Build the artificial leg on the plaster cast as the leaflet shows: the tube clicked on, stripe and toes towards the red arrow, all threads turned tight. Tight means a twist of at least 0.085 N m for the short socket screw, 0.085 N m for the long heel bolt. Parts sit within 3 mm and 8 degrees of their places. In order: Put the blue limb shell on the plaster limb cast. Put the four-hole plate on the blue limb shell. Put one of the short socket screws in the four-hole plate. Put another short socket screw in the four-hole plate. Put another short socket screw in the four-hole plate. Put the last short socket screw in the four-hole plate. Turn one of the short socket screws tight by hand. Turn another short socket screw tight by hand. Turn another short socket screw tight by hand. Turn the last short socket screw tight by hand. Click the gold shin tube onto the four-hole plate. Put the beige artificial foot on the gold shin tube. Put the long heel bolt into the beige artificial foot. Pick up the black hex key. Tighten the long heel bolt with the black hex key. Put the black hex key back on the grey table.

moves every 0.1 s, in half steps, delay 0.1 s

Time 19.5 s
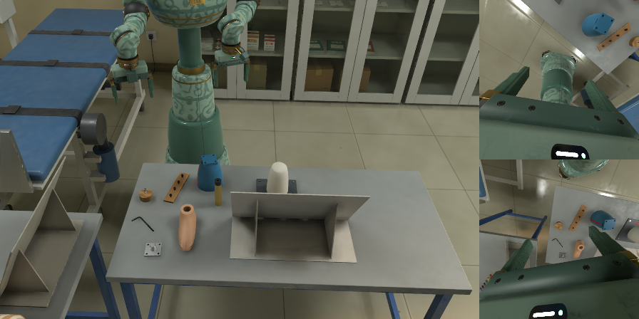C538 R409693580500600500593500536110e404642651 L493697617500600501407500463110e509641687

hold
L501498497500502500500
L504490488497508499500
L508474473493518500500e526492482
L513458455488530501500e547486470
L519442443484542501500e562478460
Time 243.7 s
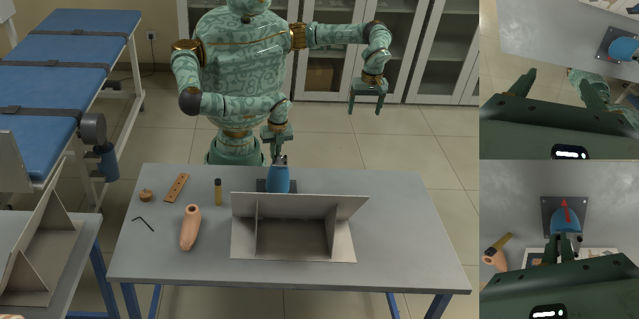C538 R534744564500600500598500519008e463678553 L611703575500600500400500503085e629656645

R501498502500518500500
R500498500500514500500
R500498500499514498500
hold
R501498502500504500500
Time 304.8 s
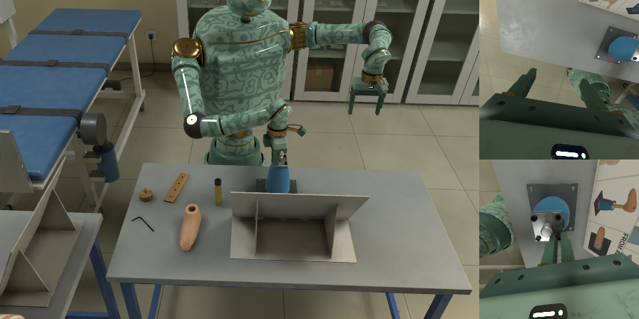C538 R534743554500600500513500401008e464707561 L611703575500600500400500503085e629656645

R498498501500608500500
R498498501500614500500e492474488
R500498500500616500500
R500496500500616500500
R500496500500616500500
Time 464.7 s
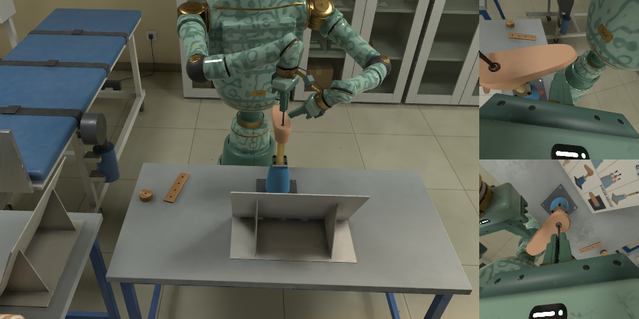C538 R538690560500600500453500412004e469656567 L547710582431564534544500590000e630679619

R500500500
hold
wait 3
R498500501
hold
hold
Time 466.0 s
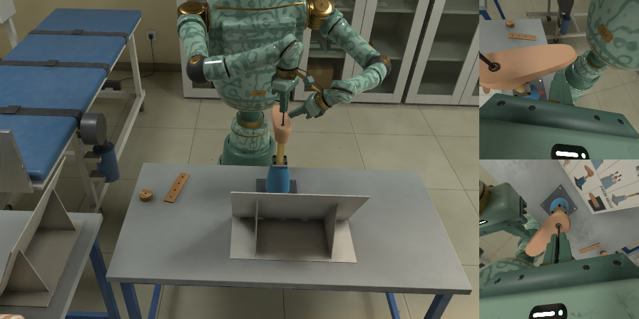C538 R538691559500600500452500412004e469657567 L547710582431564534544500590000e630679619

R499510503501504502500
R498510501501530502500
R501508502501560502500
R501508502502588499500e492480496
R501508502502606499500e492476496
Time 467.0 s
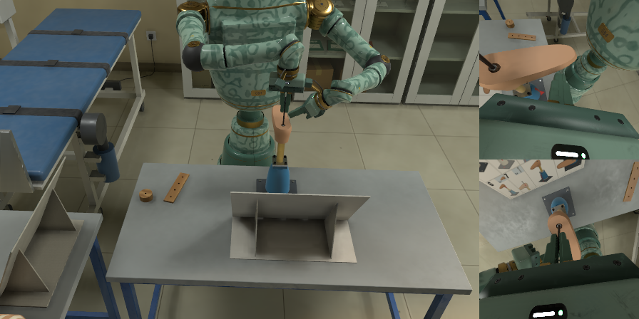C538 R539691560500600500403500523004e467645565 L547710582431564534544500590000e630679619

R503506498502616499500
R503506498502616499500
R502506499502616499500
R501506497502618499500
R501506497502618499500
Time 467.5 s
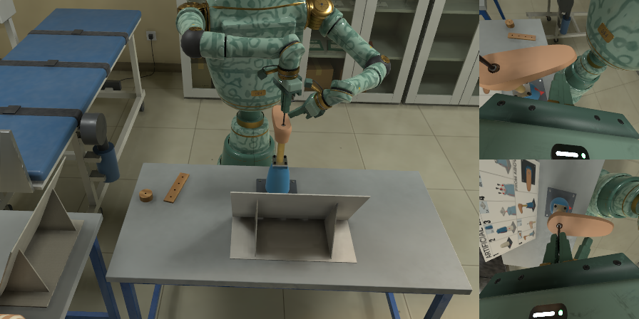C538 R539691559500600500470500595004e466634566 L547710582431564534544500590000e630679619

R501504497502616499500
R501504497502616499500
R501504497502618499500
R501504497500616500500
R500504500499616498500
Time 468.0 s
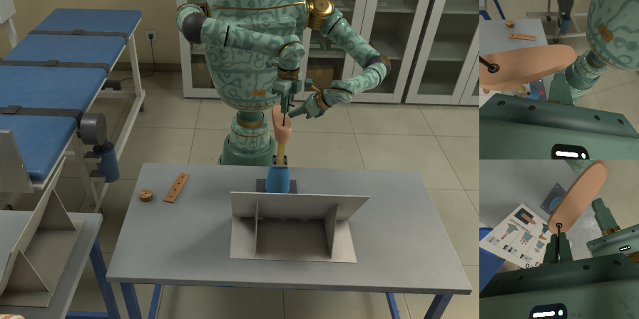C538 R539692559500600500567500574004e468623568 L547710582431564534544500590000e630679619

R500504500501614497500
R499504498501600497500
R499502498502582499500
R500502500502548499500
R502502499499520498500
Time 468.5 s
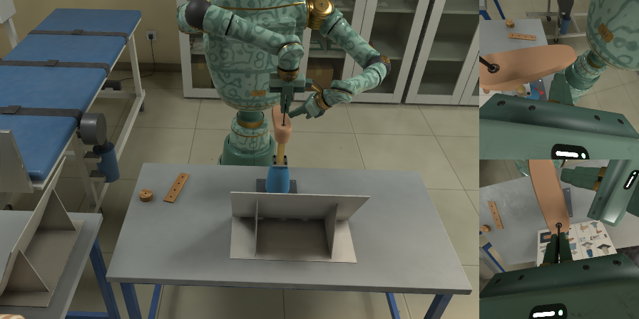C538 R538692559499600500600501497004e470614572 L547710582431564534544500590000e630679619

hold
hold
R500496500500488500500
R500490500500470500500
R502488499500434500500
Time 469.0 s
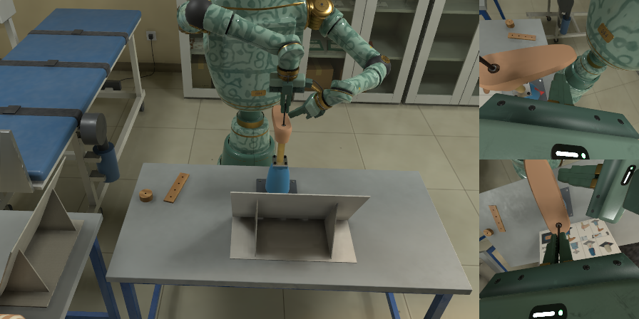C538 R538692559499600500600501499004e470613572 L547710582431564534544500590000e630679619

R501490502498402501500
R501496502498384501500
R501500502498380501500
R501502502498382501500
R499500503498382501500
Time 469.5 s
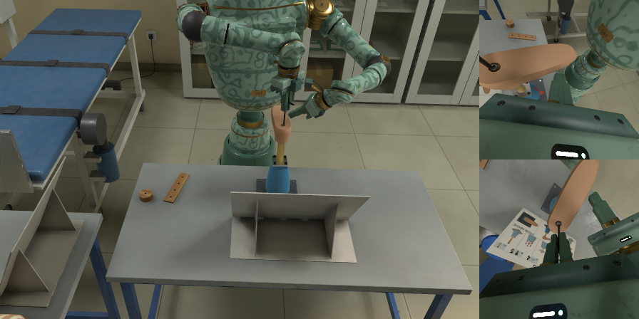C538 R539690559500600500561500579004e468622569 L547710582431564534544500590000e630679619

R499500503498380501500
R499500503498380501500
R499502506498380501500
R499502506498380501500
R498502504498380501500
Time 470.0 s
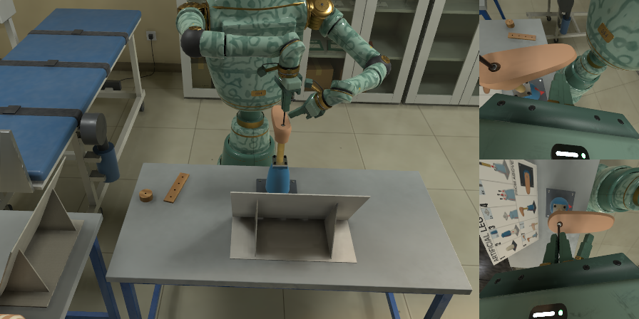C538 R539690559500600500459500591004e466633566 L547710582431564534544500590000e630679619

R498500504498380501500
R497500502498380501500
R497500502500380500500
R497502502500382500500
R498502501498382501500e509548503
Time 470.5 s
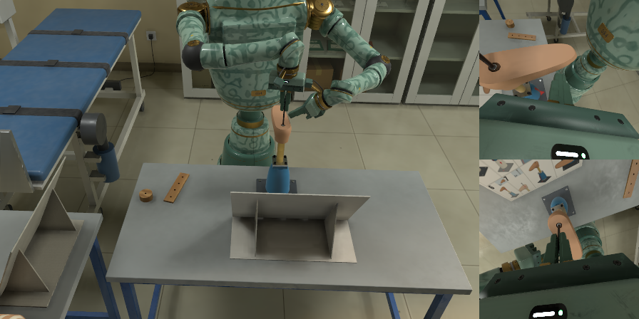C538 R539690560500600501400500506004e466644565 L547710582431564534544500590000e630679619

R498502501498380501500
R498500501498384501500
R497500502500398500500
R497500502500418500500
R498500501500452500500e501504502
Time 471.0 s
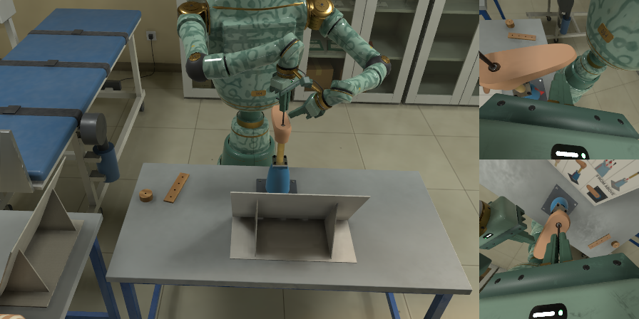C538 R538690560500600500441500420004e469655566 L547710582431564534544500590000e630679619

hold
R500498500500498500500
R500500500500500500500
hold
hold
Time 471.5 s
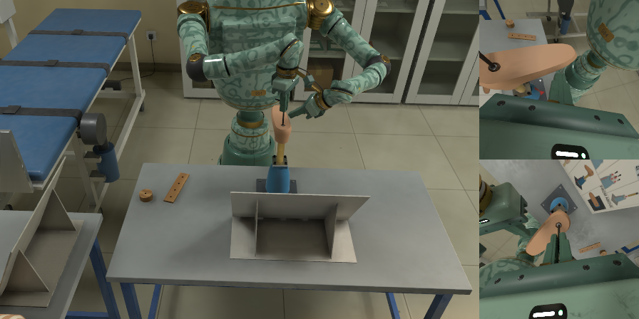C538 R538690559500600500453500412004e469655567 L547710582431564534544500590000e630679619

R499500503
hold
R501500502
hold
R500504500
R498508501
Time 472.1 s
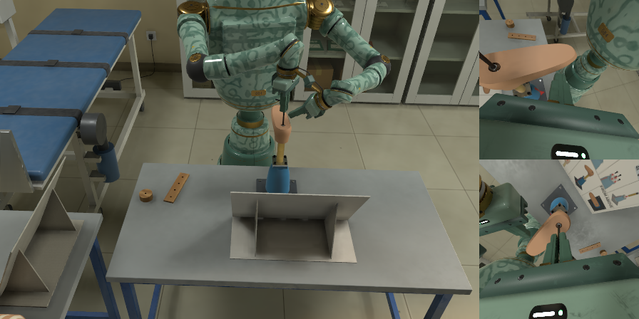C538 R539690560500600500452500412004e469655567 L547710582431564534544500590000e630679619

R498510501
R498512501
hold
R501510502500504500500
R501510502501530502500
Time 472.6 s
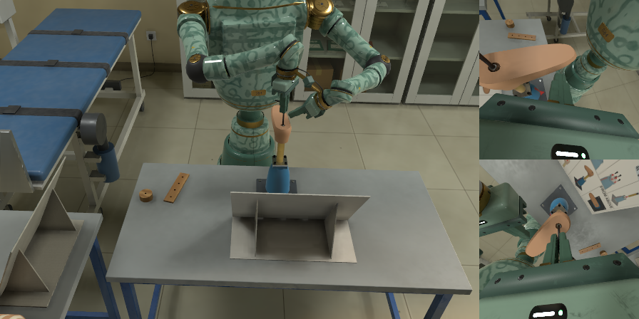C538 R538691559500600500452500412004e469656567 L547710582431564534544500590000e630679619

R501510502501560502500
R501508502502588499500
R501508502502606499500
R501508502502614499500e492472496
R503508501502618499500
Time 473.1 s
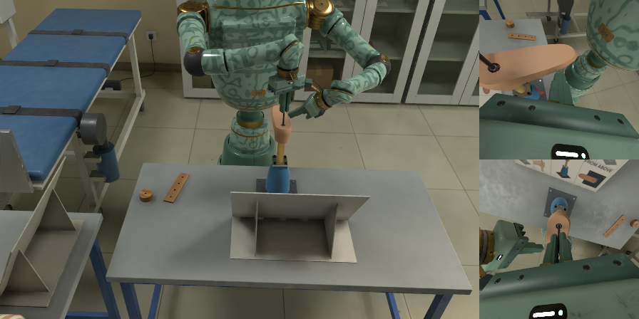C538 R539691560500600500408500461004e467650566 L547710582431564534544500590000e630679619

R502508499502618499500
R502508499502616499500
R503506498502616499500
R503506498502618499500
R503506498502618499500
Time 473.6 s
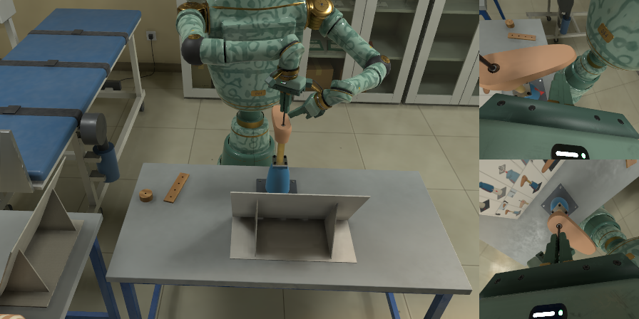C538 R539691560500600500420500560004e466640565 L547710582431564534544500590000e630679619

R501506497500616500500
R501506497500616500500
R501506497502616499500
R502504496501618497500
R501504497501618497500
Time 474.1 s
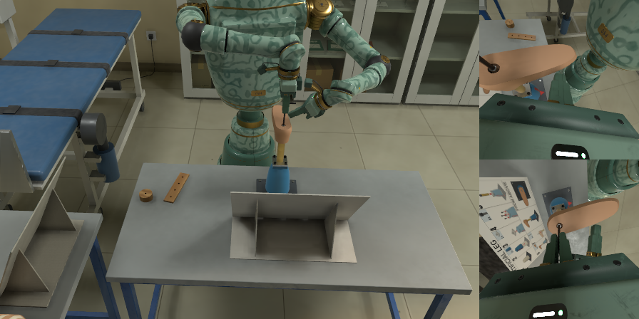C538 R539692559500600500511500599004e467629567 L547710582431564534544500590000e630679619

R499504498502616499500
R499504498502616499500
R501504497502618499500
R500504500501614497500
R499504498499600498500
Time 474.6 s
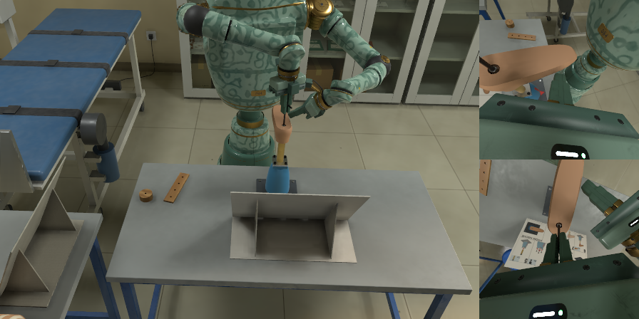C538 R539692559500600500592500540004e469618570 L547710582431564534544500590000e630679619

R499504498502580499500
R500502500502548499500
R500502500500520500500
hold
hold
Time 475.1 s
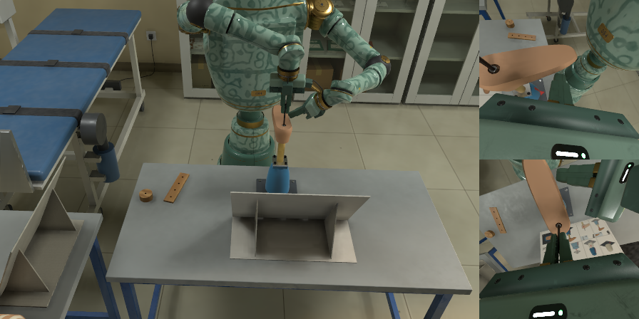C538 R539692559499600500600501493004e471612573 L547710582431564534544500590000e630679619

R500496500499488498500
R500490500499470498500
R502488499500434500500
R501490502498402501500
R501496502498384501500
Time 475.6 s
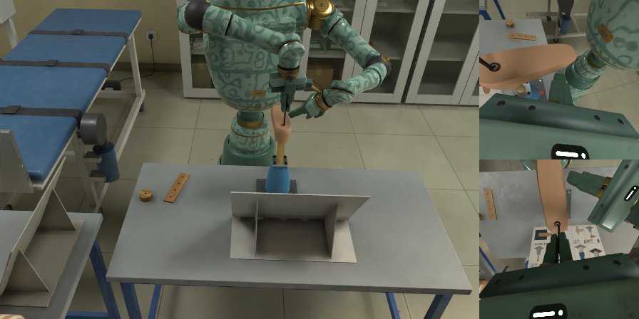C538 R539690559500600500596500527004e470614572 L547709582431564534544500590000e630679619

R500500500498380501500
R498502501498382501500
R501502504498382501500
R501500504498382501500
R499500503498380501500
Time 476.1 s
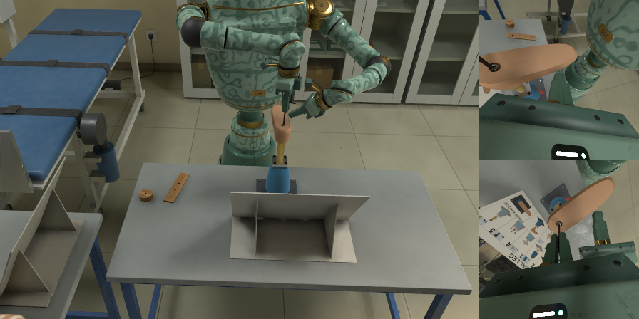C538 R539690559500600500522500597004e467626567 L547710582431564534544500590000e630679619

R499500503498380501500
R498502504498380501500
R498502504498380501500
R498500504498380501500
R498500504498382501500
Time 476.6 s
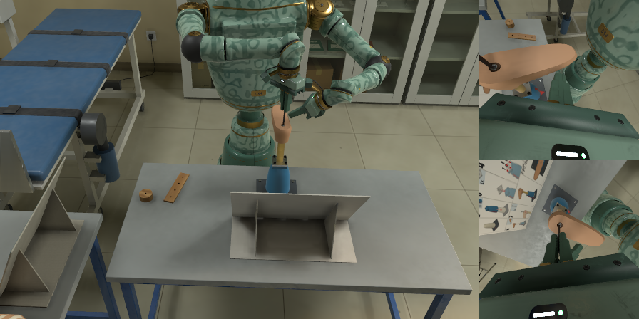C538 R539690559500600500424500565004e466637566 L547710582431564534544500590000e630679619

R498502504500382500500
R497502502500380500500
R498500501500380500500
R498500501498380501500e508546504
R496500501498384501500
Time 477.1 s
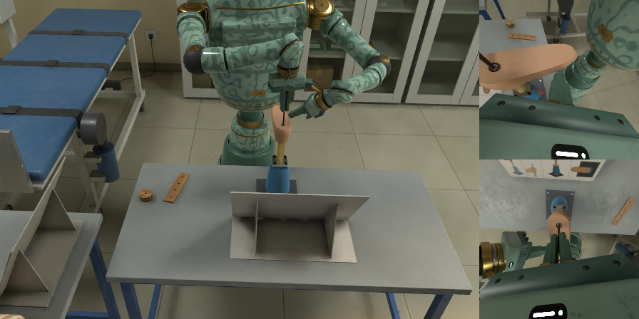C538 R539690560500600501407500464004e467648566 L547710582431564534544500590000e630679619

R496502501500398500500
R498500501500418500500
R500500500500452500500
R501498502500482500500
hold
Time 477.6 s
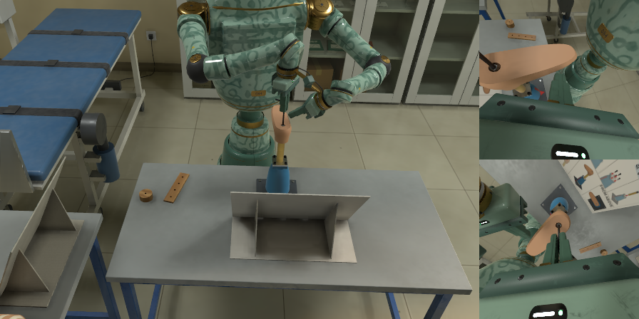C538 R538690559500600500452500412004e469656567 L547710582431564534544500590000e630679619

hold
R498502501
hold
R498502501
hold
R500504500
R500508500
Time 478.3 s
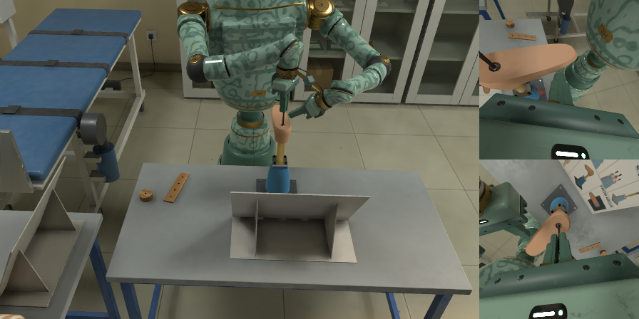C538 R538690560500600500452500412004e469656567 L547710582431564534544500590000e630679619

R499510503
R499512503
R498510501
R498510501500504500500
R501510502500530500500
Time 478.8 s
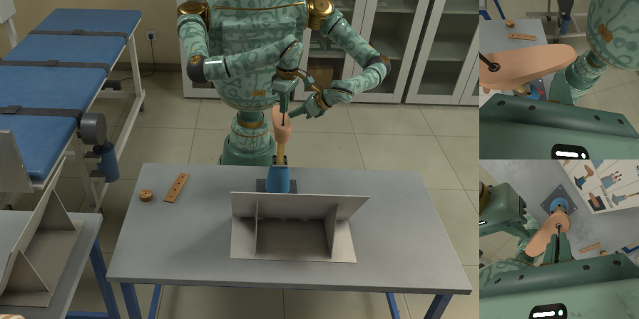C538 R538691560500600500452500412004e469657567 L547710582431564534544500590000e630679619

R501510502501560502500
R501510502503588501500
R501510502502606499500
R503508501502614499500
R503508501502618499500
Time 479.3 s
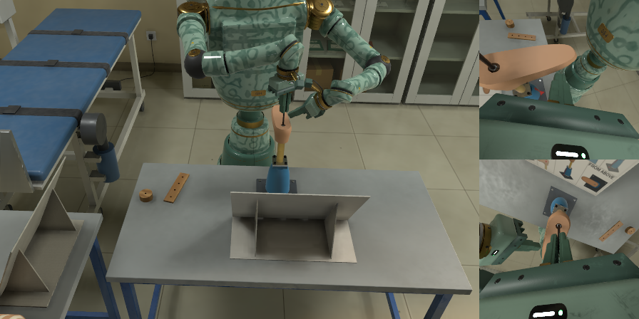C538 R539691560500600500412500452004e467651566 L547710582431564534544500590000e630679619

R502508499502618499500e496470498
R502508499500616500500
R503508498500616500500
R503508498502618499500
R503506498502618499500
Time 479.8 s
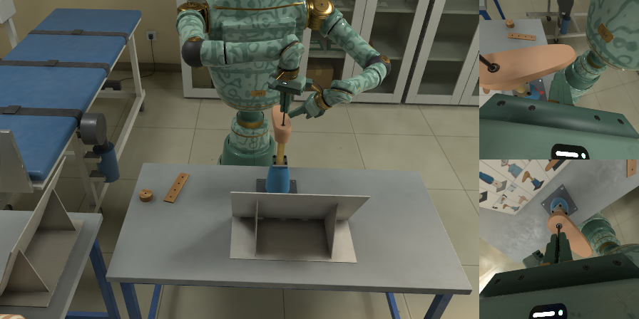C538 R539692560500600500414500551004e467640565 L547709582431564534544500590000e630679619

R501506497502616499500
R501506497502616499500
R501506497501618497500
R501506497500618500500
R501506497500616500500
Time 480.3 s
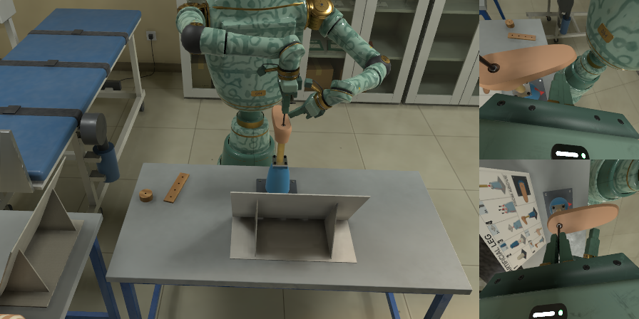C538 R539692559500600500501500600004e467630567 L547710582431564534544500590000e630679619

R501504497502616499500
R501504497501616497500
R499504498501616497500
R500504500502614499500
R500504500502600499500
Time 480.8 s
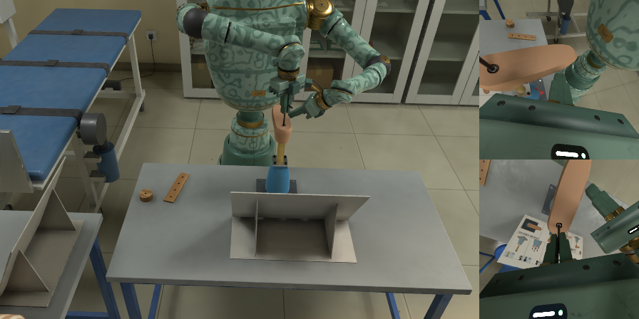C538 R539692559500600500587500550004e469619570 L547710582431564534544500590000e630679619

R500504500502582499500 L500500500
R500504500499548498500
R500504500499518498500
hold
R502504499500502500500
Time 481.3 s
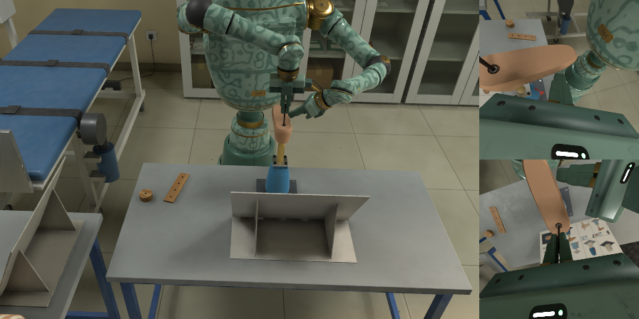C538 R539692559500600500600500494004e471613573 L547710582431564534544500590000e630679619

hold
hold
R500498500499488498500
R500492500499470498500
R502488499500434500500
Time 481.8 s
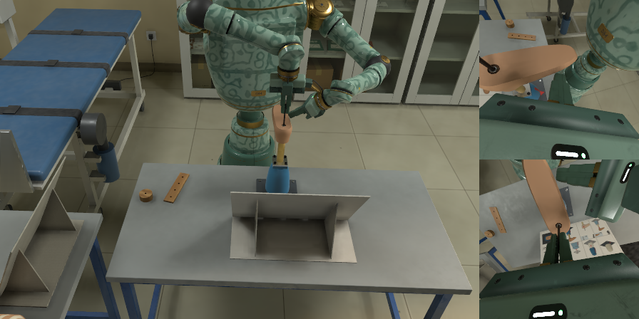C538 R539692559499600500600501496004e471613572 L547710582431564534544500590000e630679619

R501488502498402501500
R501496502498386501500
R501500502498382501500
R498502501498380501500
R499500503498380501500
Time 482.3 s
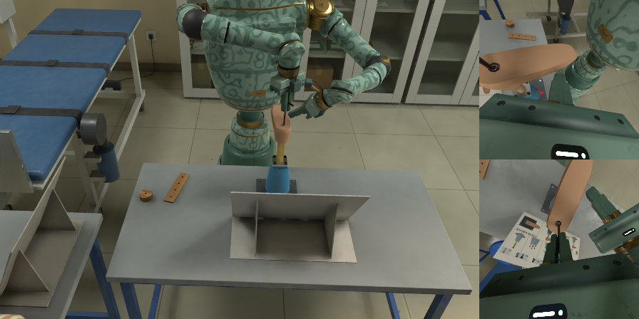C538 R539690559500600500569500572004e468622569 L547710582431564534544500590000e630679619

R499500503498380501500
R501500504498380501500
R501502504498382501500
R498502504498382501500
R498500504498380501500
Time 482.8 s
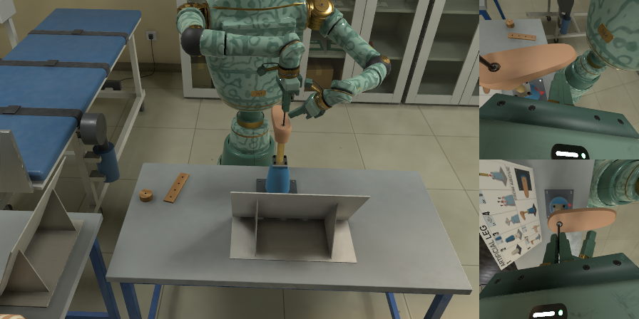C538 R539690559500600500469500595004e466633566 L547710582431564534544500590000e630679619

R498500504498380501500
R498502504498380501500
R497502502498380501500
R497500502500380500500
R497500502500380500500
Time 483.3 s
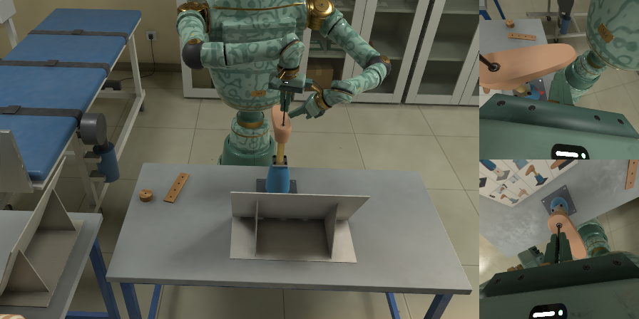C538 R539690560500600500401500517004e467644565 L547710582431564534544500590000e630679619

R497502502498382501500e511546505
R498502501498384501500
R497500499500396500500
R497500499500418500500
R498500501500452500500
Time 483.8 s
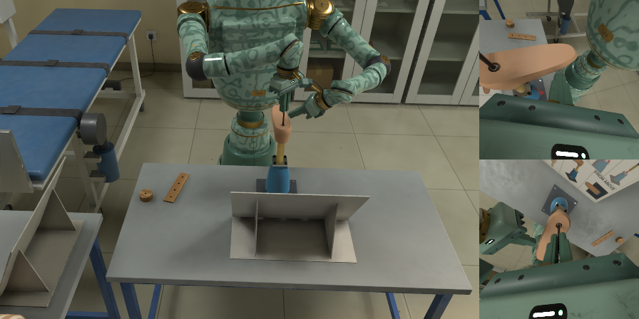C538 R539690560500600500435500424004e469655566 L547710582431564534544500590000e630679619

R501500502500482500500
hold
hold
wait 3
R498500501
R498504501
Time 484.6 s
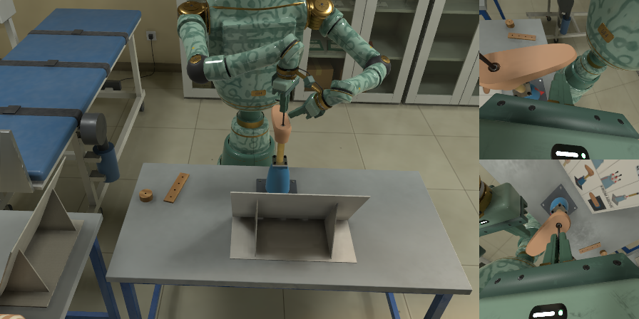C538 R539690559500600500453500412004e469657567 L547710582431564534544500590000e630679619

R498508501
R501508502
R501508502
hold
R498510501500504500500
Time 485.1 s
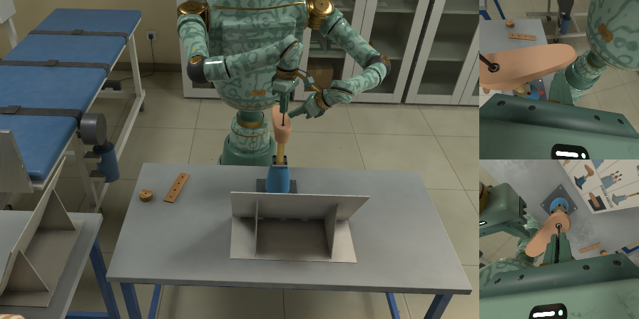C538 R539691560500600500452500412004e469657567 L547710582431564534544500590000e630679619

R500508500500530500500
R501508502500560500500
R501508502502588499500
R503508501502606499500
R503508501502616499500
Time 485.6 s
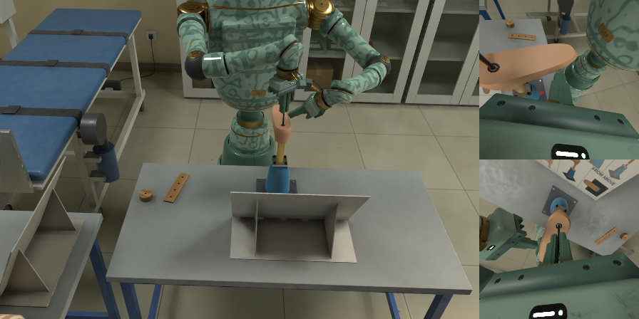C538 R539691560500600500417500444004e468653566 L547710582431564534544500590000e630679619

R503508501500616500500
R502508499500616500500e496470498
R503506498502616499500
R503506498502618499500
R503506498502618499500
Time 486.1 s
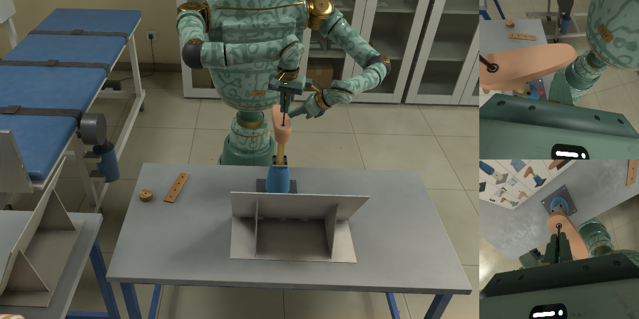C538 R539692560500600500409500542004e467643565 L547710582431564534544500590000e630679619

R503506498500618500500
R502506496500616500500
R501506497501616497500
R501506497501616497500
R499504496502618499500
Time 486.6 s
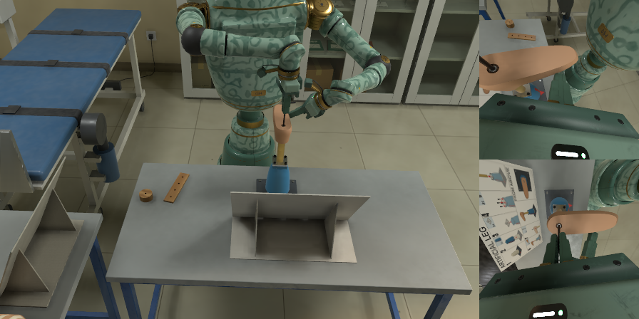C538 R539692559500600500490500600004e467632566 L547710582431564534544500590000e630679619

R501504497502618499500
R501504497500618500500
R499504498500618500500
R499504498502618499500
R500504500503616498500
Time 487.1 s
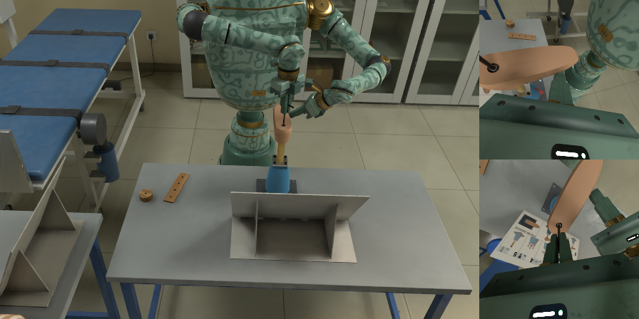C538 R539692559500600499581501559004e468621569 L547709582431564534544500590000e630679619

R500502500503604498500
R501502502502584496500
R503502501502552496500
R503502501502524496500
hold
